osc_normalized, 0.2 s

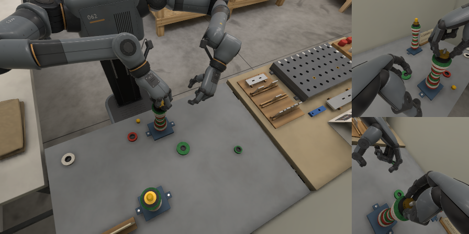R 533 40 1024, 0 1 -100, 90 44 1, 24, tips 14 27 123, 25 65 124, 6 70 125, -14 43 57. L 533 174 992, -29 -49 -82, -91 40 9, 39, tips 17 -8 116, 27 -84 117, 6 -43 75, -13 -40 66. Camera 873 -102 1555, -42 27 -87, 45 89 6

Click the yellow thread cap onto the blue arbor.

[0.006, 0.005, -0.007, 0.001, 0.010, -0.631, 0.81, 0.000, 0.000, 0.000, 0.000, 0.000, 0.000, 0.000, 0.000, 0.000, 0.000, 0.000, 0.000, 0.000, -0.001, 0.000, 0.000, 0.000, 0.000, 0.20, 0.000, 0.000, 0.000, 0.000, 0.000, 0.000, 0.000, 0.000, 0.000, 0.000, 0.000, 0.000]
